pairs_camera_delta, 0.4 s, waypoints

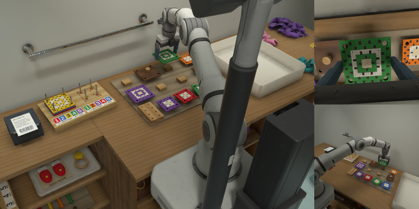R 46 -257 1691, -8 71 70, 83 -34 44, 103. Base. Camera 994, 2 -77 -64

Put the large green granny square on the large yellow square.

position x=-133 y=+42 z=-85 rotation rx=+0.2 ry=-0.6 rz=-0.8 grip=-10 | base forward=+0 left=+0 turn_left=+0.0
